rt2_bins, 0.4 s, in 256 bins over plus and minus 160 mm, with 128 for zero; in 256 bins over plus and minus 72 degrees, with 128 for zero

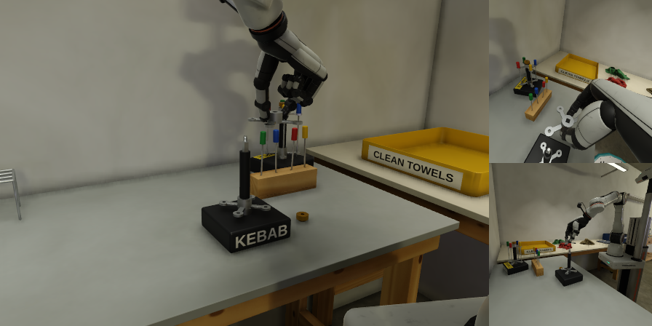R 582 191 273, 34 13 -93, 38 -93 1, 15, tips 21 40 176, 22 89 178, 9 64 89, -14 60 79, -31 59 72. Camera -236 371 417, 95 -13 -30, -14 -99 1

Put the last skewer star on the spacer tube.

0 104 167 123 128 129 127 254 128 128 128 128 128 128 128 128 128 128 128 128 128 128 128
